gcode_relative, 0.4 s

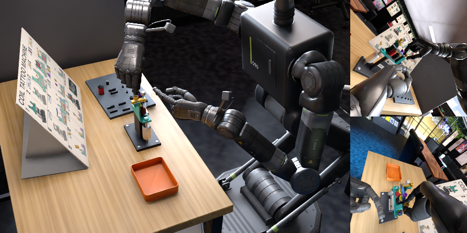R 541 -27 1017, 0 0 -100, 60 80 0, 1, tips 16 36 124, 16 60 125, 6 44 67, -9 40 59, -21 40 53. L 413 -36 974, 0 -99 13, -100 0 -2, 0, tips 33 -78 95, 28 -110 121, 6 -40 64, -10 -38 59, -22 -38 54. Base. Camera 916 1039 1798, -34 -71 -62, -90 43 0

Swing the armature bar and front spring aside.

T1 G91 G1 X-0.3 Y0.6 Z-0.2 A0.0 B0.1 C-33.7 S3.8
T1 M100 (thumb) 0.0 -3.6 1.3
T1 M100 (index) -0.5 4.1 1.0
T2 G91 G1 X-0.2 Y-0.4 Z0.1
